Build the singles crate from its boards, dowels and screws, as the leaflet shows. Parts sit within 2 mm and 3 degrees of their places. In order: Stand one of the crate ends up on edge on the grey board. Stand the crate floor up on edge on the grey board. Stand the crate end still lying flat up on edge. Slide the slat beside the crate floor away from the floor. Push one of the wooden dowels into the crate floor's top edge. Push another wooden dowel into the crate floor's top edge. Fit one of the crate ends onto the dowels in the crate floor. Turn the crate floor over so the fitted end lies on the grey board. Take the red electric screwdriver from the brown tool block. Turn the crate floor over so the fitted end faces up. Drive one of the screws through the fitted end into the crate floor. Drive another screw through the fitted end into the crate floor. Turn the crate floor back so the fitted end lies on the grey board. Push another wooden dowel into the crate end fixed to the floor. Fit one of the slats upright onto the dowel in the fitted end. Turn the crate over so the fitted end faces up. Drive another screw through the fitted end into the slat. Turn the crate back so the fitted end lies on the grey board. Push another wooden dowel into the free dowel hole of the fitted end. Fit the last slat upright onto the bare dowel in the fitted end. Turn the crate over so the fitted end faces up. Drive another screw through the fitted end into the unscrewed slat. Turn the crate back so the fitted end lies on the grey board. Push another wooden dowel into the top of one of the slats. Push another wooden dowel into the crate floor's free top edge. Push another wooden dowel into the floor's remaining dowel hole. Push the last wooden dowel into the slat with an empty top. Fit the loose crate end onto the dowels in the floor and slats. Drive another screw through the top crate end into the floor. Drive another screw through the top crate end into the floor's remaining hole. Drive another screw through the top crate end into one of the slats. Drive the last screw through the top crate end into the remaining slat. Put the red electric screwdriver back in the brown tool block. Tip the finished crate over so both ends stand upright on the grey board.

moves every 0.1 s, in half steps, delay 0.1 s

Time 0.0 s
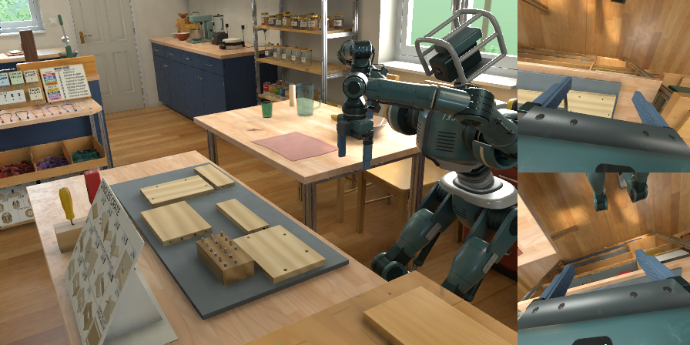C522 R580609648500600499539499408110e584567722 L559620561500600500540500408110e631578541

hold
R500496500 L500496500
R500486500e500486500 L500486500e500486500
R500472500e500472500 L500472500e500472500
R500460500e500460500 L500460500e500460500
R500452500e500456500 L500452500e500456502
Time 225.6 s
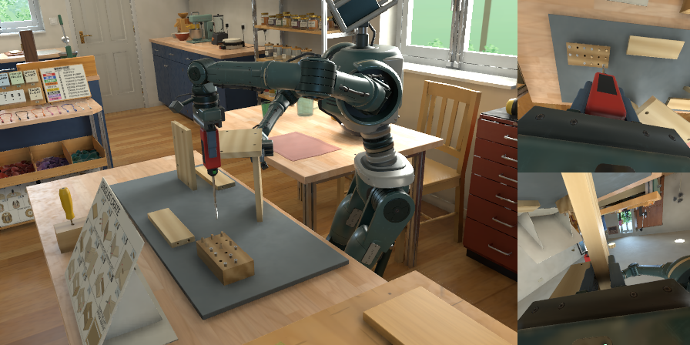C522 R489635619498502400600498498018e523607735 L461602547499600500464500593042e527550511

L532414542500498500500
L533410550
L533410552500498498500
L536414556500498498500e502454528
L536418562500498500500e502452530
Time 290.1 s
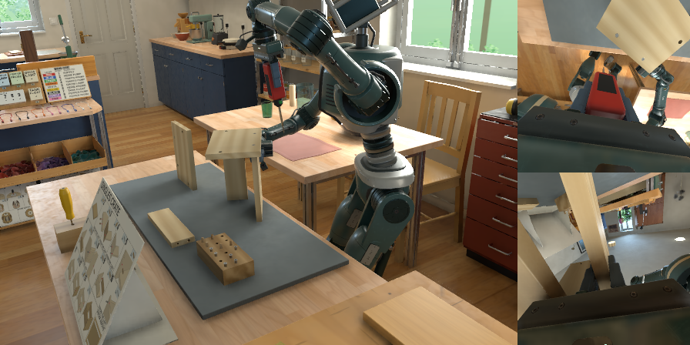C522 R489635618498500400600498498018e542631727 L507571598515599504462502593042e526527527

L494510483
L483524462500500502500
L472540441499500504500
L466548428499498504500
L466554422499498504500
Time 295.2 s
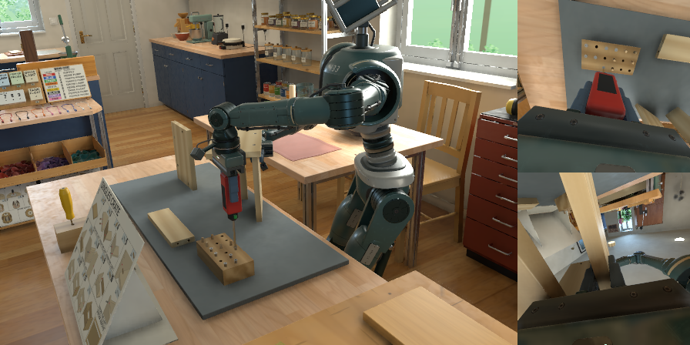C522 R489635618498500400600498498018e542631727 L473629529500600500460500592042e541564498

hold
L500498500
hold
hold
hold
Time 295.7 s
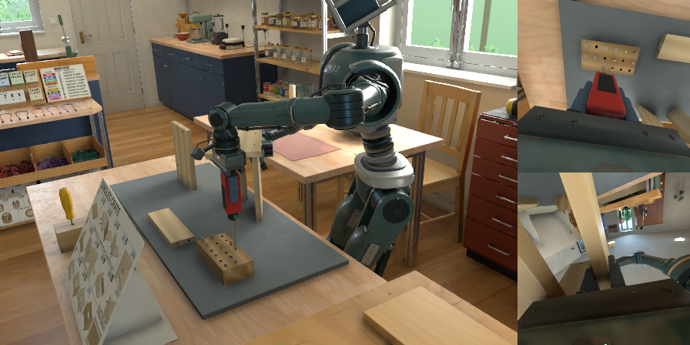C522 R489635618498500400600498498018e542631727 L473629529500600500460500592042e541564498

hold
hold
L498496500
L498492502
L500488502
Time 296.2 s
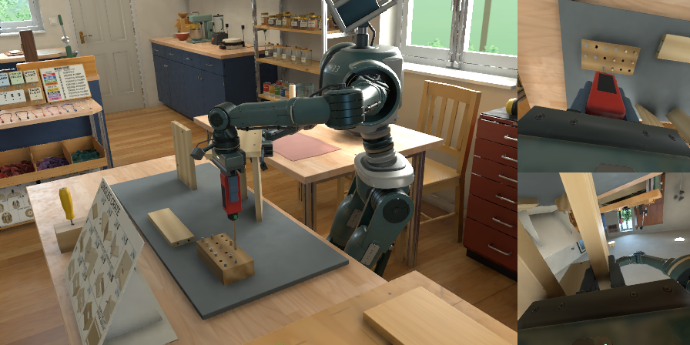C522 R489635618498500400600498498018e542631727 L473628529500600500460500592042e541564498

L500482500
L500478500
L500474500
L500470500
L502464500
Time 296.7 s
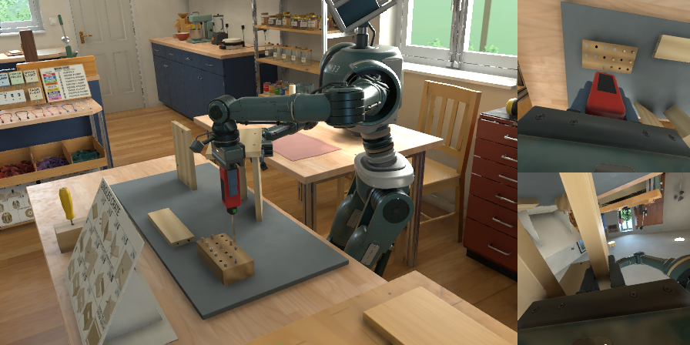C522 R489635618498500400600498498018e542631727 L473623529500600500460500592042e542563498

L500458500
L500456502
L497456506
L494456513
L490464519
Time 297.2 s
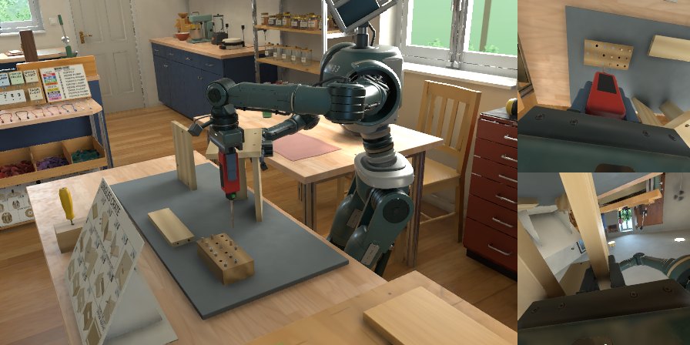C522 R489635618498500400600498498018e542631727 L473613530500600501460499592042e542561498

L491474521
L494486513
L499494504
hold
hold
L503506496
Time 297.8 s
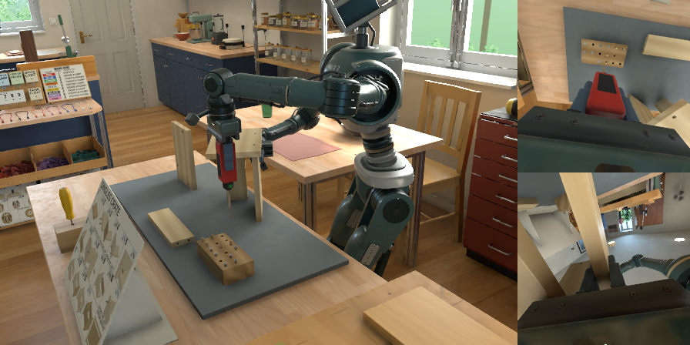C522 R489635618498500400600498498018e542631727 L471608533500600500460500592042e539559500

L505512489
L506518485
L508520485
L508520487
L507516489
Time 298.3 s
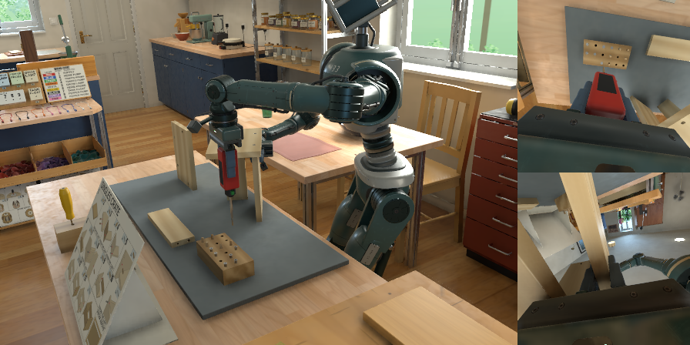C522 R489635618498500400600498498018e542631727 L473613530500600500460500592042e541561499

L503508494
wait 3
L500498500
L500500500
hold
L500500500
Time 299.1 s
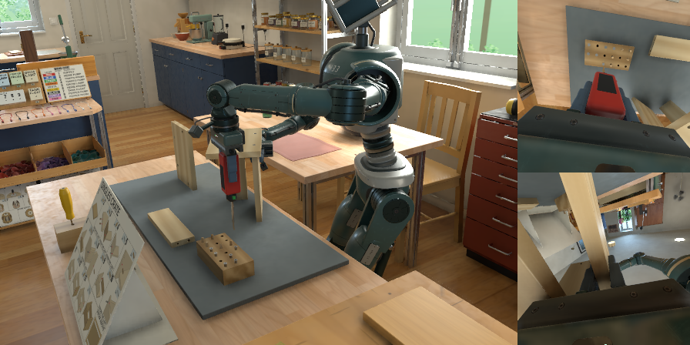C522 R489635618498500400600498498018e542631727 L473615529500600500460500592042e542562498

L500500500
L500502500
hold
hold
hold
L500508500
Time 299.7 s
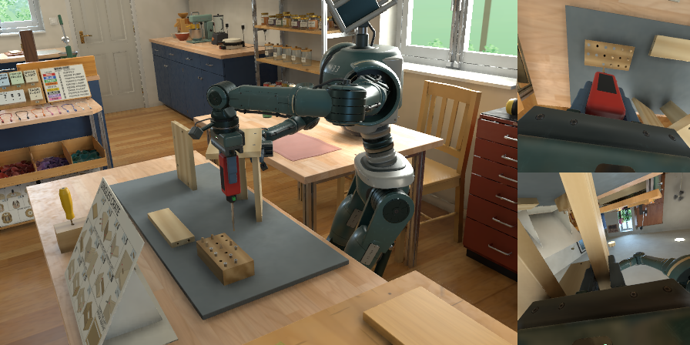C522 R489635618498500400600498498018e542631727 L473616529500600500460500592042e542562498

L502520500
L502530500
L500534500
L500532500
L502526500
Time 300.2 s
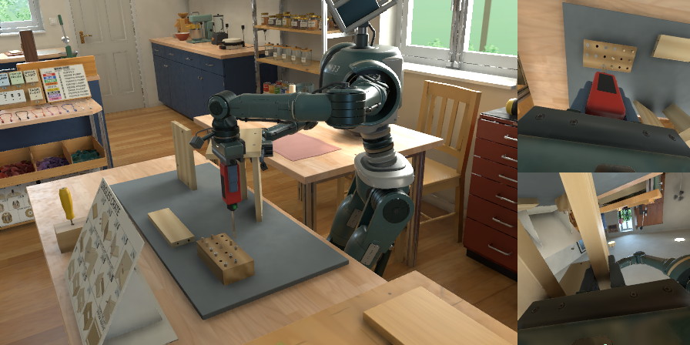C522 R489635618498500400600498498018e542631727 L474622529500600500460500592042e542564498

L500514500
hold
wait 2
L500500500
L500504500
L500506500
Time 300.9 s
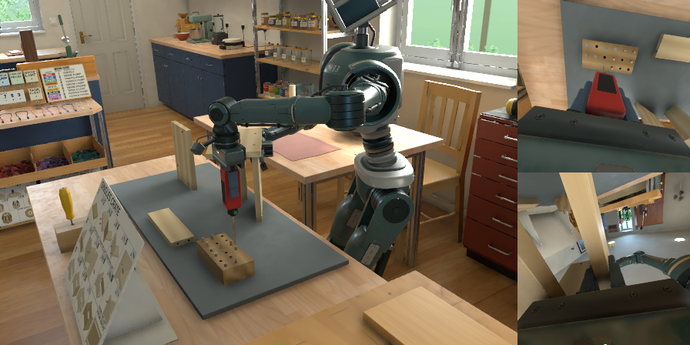C522 R489635618498500400600498498018e542631727 L473626529500600500460500592042e542565498

L500506500
L500506500
L500506500
L500504500
L500504500
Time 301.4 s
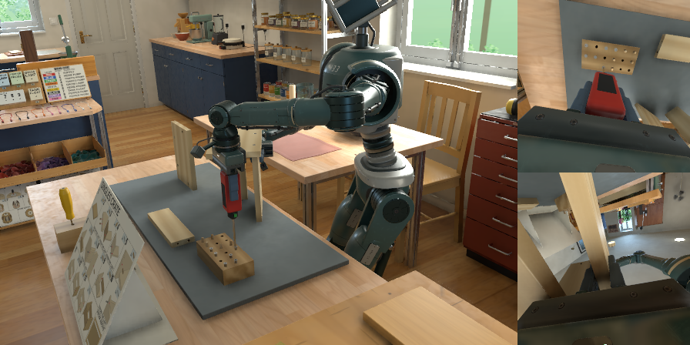C522 R489635618498500400600498498018e542631727 L473628529500600500460500592042e542565498

L502506500
hold
hold
L500502500
hold
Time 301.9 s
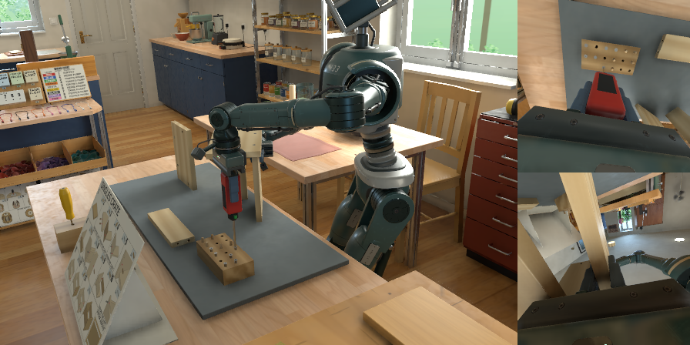C522 R489635618498500400600498498018e542631727 L474629529500600500460500592042e542565498

hold
hold
L500500500
R500500498502500500500
hold
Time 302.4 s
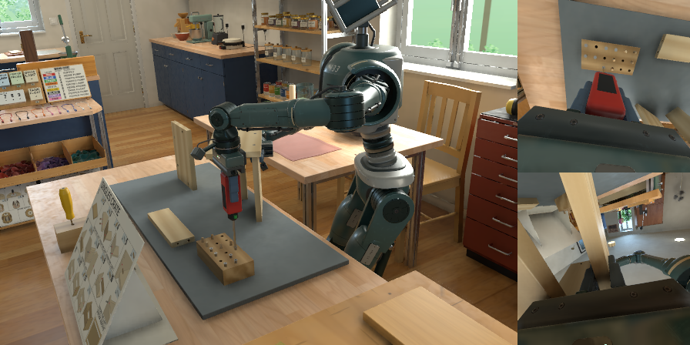C522 R489635618498500400600498498018e542631727 L474629529500600500460500592042e542565498

hold
hold
hold
L500498500
L500494500
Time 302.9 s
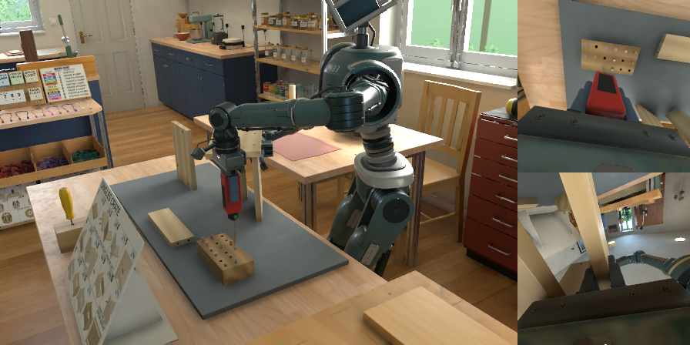C522 R489635618498500400600498498018e542631727 L473629529500600500460500592042e542565498

L500488500
L500482500
L500478500
L500474500
L500468500
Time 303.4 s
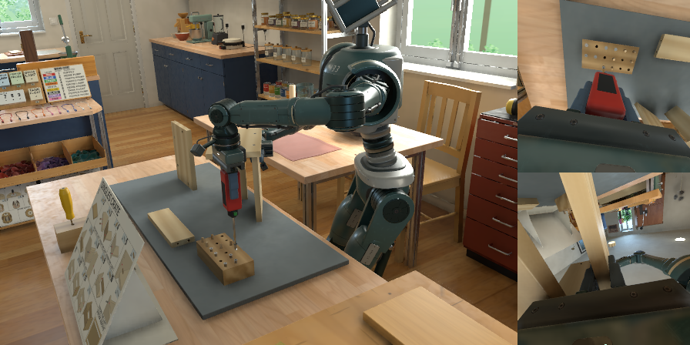C522 R489635618498500400600498498018e542631727 L474626529500600500460500592042e542565498

L500464500
L500458500
L500454502
L497454506
L493458511
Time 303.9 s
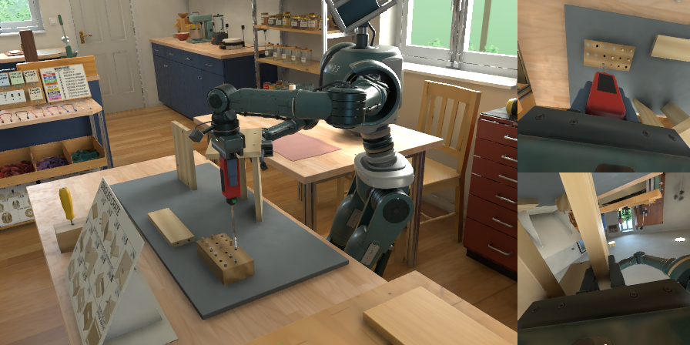C522 R489635618498500400600498498018e542631727 L474616529500600500460500592042e542563498

L492466517
L493474521
L494486515
hold
L500498500
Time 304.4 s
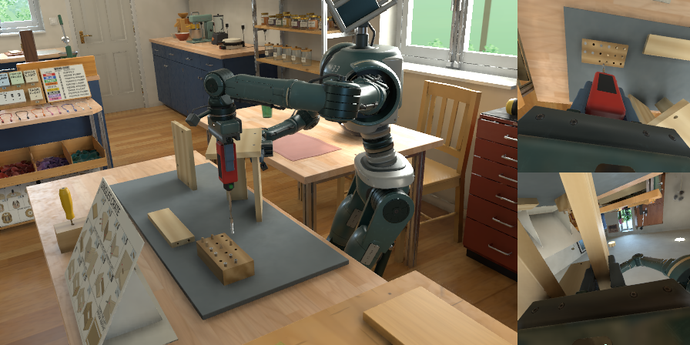C522 R489635618498500400600498498018e542631727 L472609533500600500460500592042e539560500

hold
L500494500
L499482508500498500500
L496464519
L494444529500498500500
L493428537500496500500e479462521
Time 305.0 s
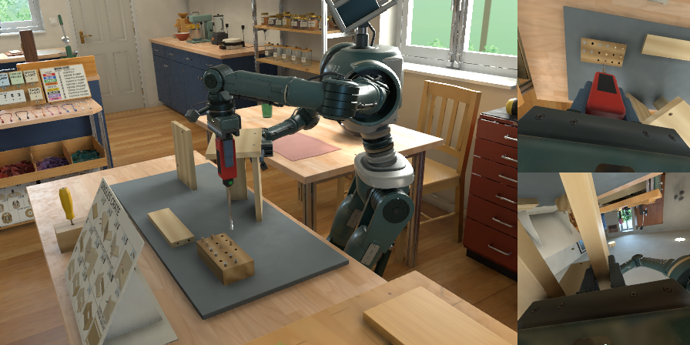C522 R489635618498500400600498498018e542631727 L471605535500600500459500591042e538559500

L492416549500494500500
L491410558500494500500
L492410566500494500500
R500500500 L495412569500494500500
L496418575500494500500
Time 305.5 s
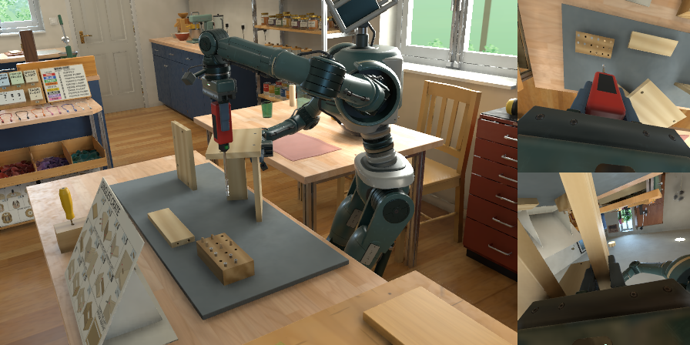C522 R489635618498500400600498498018e542631727 L469584549500600500455500589042e530548508

L496424581500494500500e469446556
L499432589500492500500
L500438593500492500500e478444565
L500448597500492500500e481442571
L499456601500492502500e482450575
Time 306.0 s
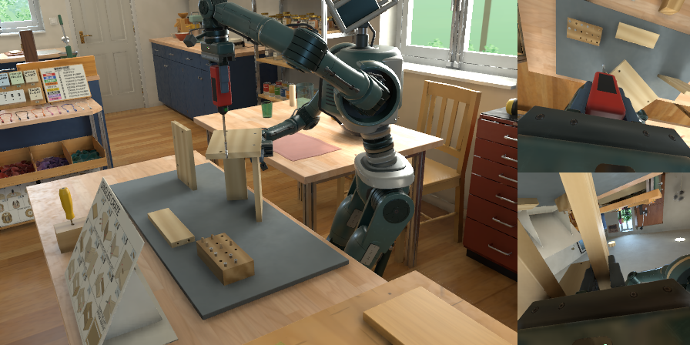C522 R489635618498500400600498498018e542631727 L469565571501600500449500586042e522534524

L500466607500492502500e476464578
L498474609500492500500e474472582
L496484609500492500500e475478586
L496490609500494500500e477486588
L494496610502494500500e478492592
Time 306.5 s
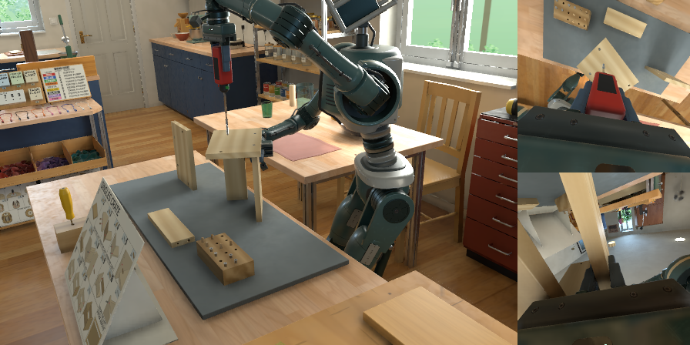C522 R489635618498500400600498498018e542631727 L469557599500600500443500582042e516524545

L492502610502492500500
L489508604500492502500
L490512596500494502500
L492516576
L493518555500498500500
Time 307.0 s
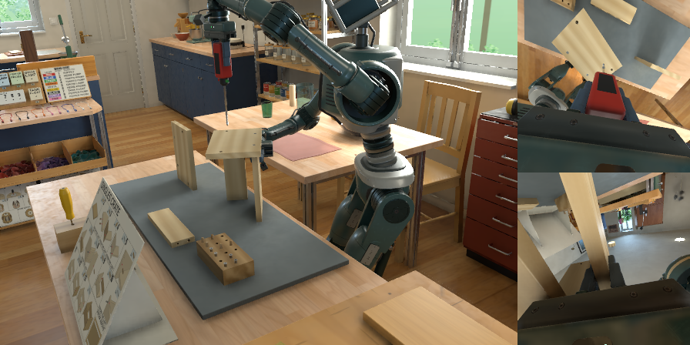C522 R489635618498500400600498498018e542631727 L467558627500600500438500578042e511524570

L494516533500498500500
L496514519
L499508506
hold
hold
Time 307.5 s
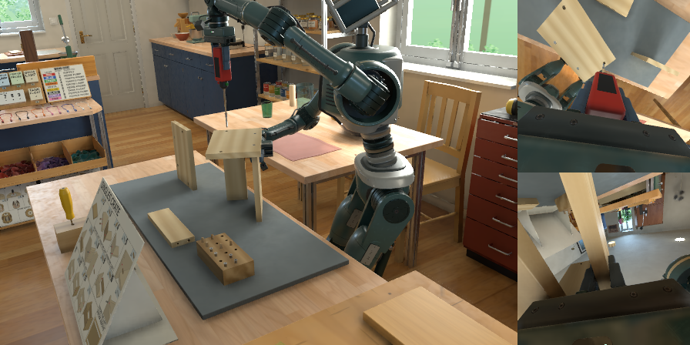C522 R489635618498500400600498498018e542631727 L465563636500600500437500578042e509527579

hold
L498504498
L494510499
L496516499
L498518500
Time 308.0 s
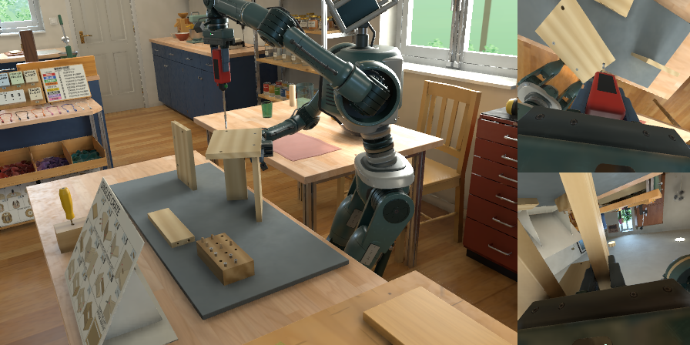C522 R489635618498500400600498498018e542631727 L464564636500600500437500578042e509527578

L500520500
L500518500
L502512500
hold
hold
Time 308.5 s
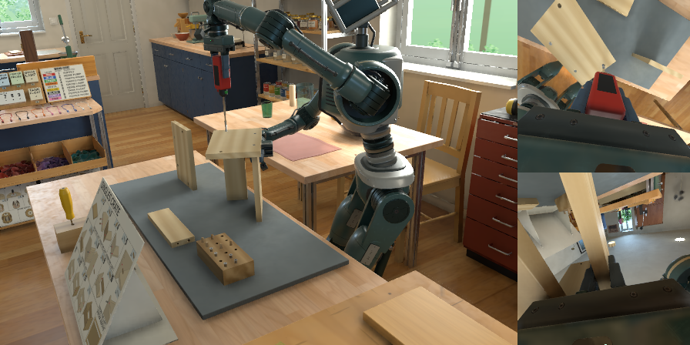C522 R489635618498500400600498498018e542631727 L465569636500600500437500578042e508529576

hold
hold
hold
hold
L500504500
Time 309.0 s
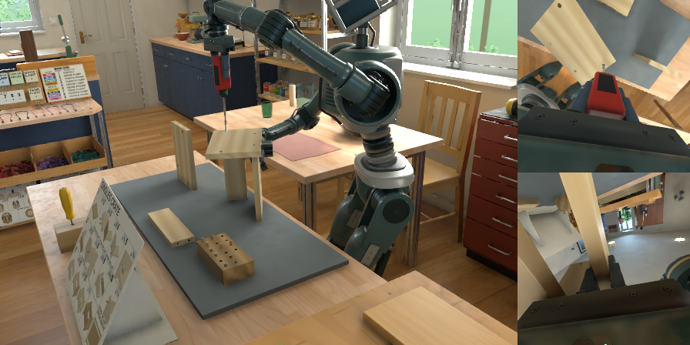C522 R489635618498500400600498498018e542631727 L465569636500600500437500578042e508529576

L500514500
L500522498
L500526498
L500528500
hold
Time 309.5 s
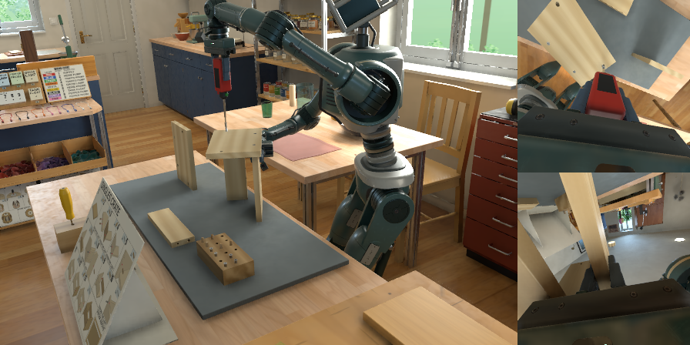C522 R489635618498500400600499498018e542631727 L465571636500600501437499577042e507529575

hold
L498528500
hold
L498530500
L496532499
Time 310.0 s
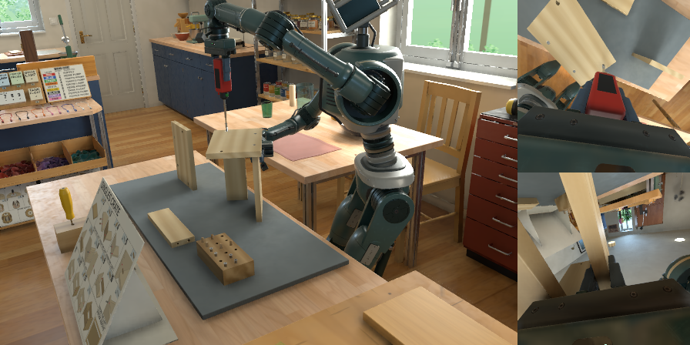C522 R489635618498500400600499498018e542632727 L465571636500600501436499577042e507529575

L496538497494502499500
L495542495490502499500
L497544492488502500500
L497546492486504500500
L495544491
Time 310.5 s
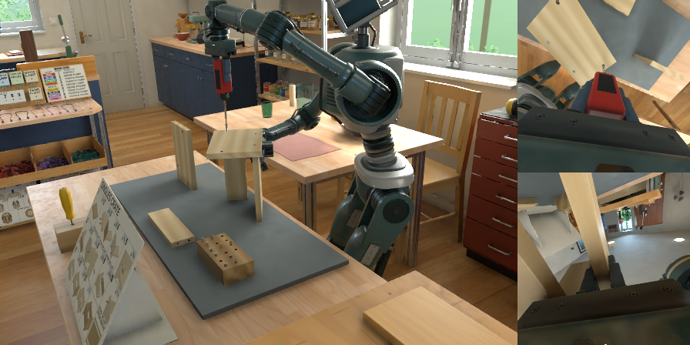C522 R489635618498500400600499498018e542632726 L465572636500600500435500576042e507530575

hold
hold
hold
L495542491
L497544490
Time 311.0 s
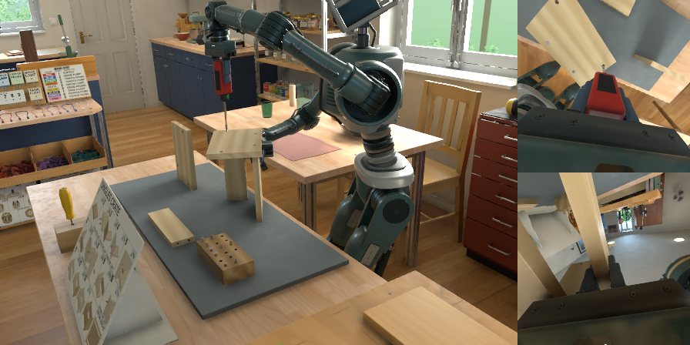C522 R489635617498500400600498498018e542632726 L465573636500600500436500576042e507530575

L496546488486504500500
L494548489484504500500
L494548487484504498500
L494548487484504498500
hold
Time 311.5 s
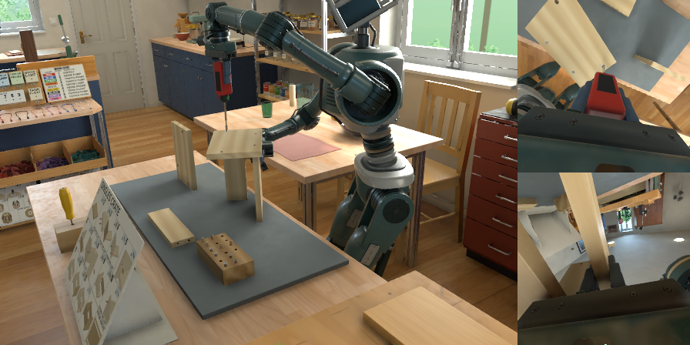C522 R489635617498500400600498498018e542632726 L465574636500600500435500576042e507530575

hold
hold
hold
L496544488
L496546488
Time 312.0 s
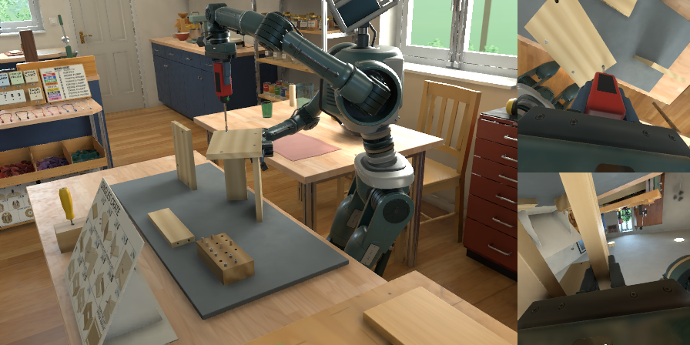C522 R489635617498501400600498498018e542632726 L465575636500600499435500576042e507530574

L496548486484506498500
L494548487
L494548487
hold
hold
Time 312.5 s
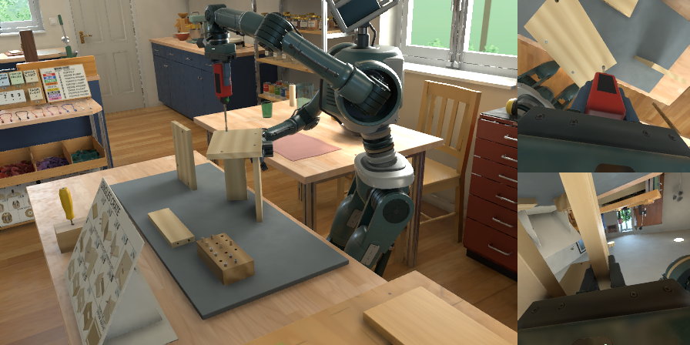C522 R489635617498500400600499498018e542632726 L465575636500600499434501575042e506531574

hold
L496544488484508500500
hold
hold
L496542488
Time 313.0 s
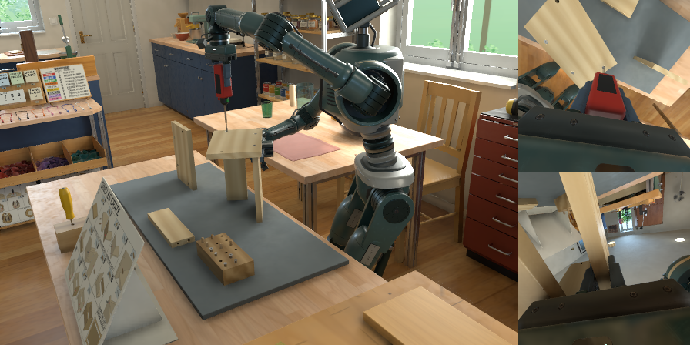C522 R489635617498501400600498498018e542631726 L465576636500600498434501575042e506531575

L497540490488508500500
L497540492490508499500
L495538495494508499500
L496538497496508499500
L496538501498508500500
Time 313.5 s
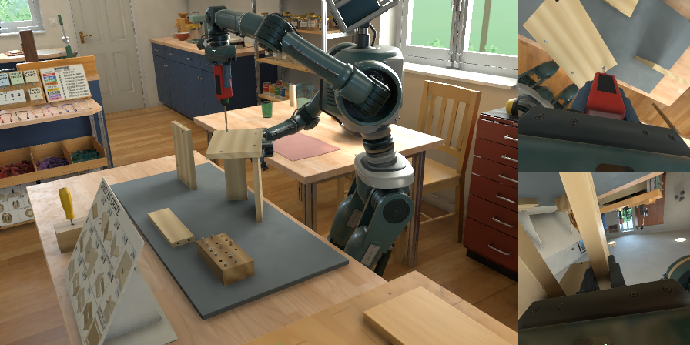C522 R489635617497501400600498497018e542632727 L465577635500600500434500575042e506531574

L496538502500510500500
L496536502
hold
L496536502
L496536502
